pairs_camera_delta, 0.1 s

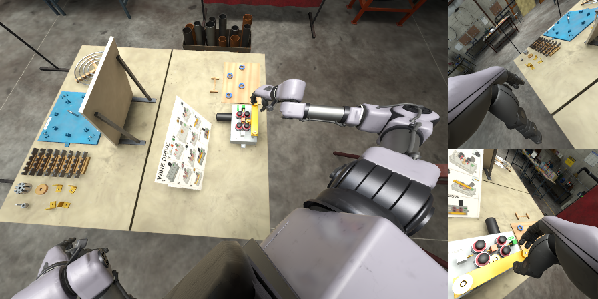R 167 -215 738, 0 32 95, -59 -76 26, 37, tips 15 21 124, 23 73 126, 5 73 126, -11 40 66, -27 38 60. L -441 314 480, 0 32 95, 99 16 -6, 96, tips 15 12 123, 26 -105 124, 5 -106 125, -16 -106 122, -40 -102 103. Base. Camera 842, 0 -32 -95

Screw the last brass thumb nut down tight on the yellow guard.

R: position x=+1 y=-1 z=+1 thumb thumb_x=+0 thumb_y=-1 thumb_z=+0 index index_x=+0 index_y=+0 index_z=+0 middle middle_x=+0 middle_y=+0 middle_z=+0 ring ring_x=+0 ring_y=+0 ring_z=+0 little little_x=+0 little_y=+0 little_z=+0 | L: position x=+0 y=+0 z=+0 rotation rx=+0.0 ry=+0.1 rz=+0.1 | base forward=+0 left=+0 turn_left=+0.0
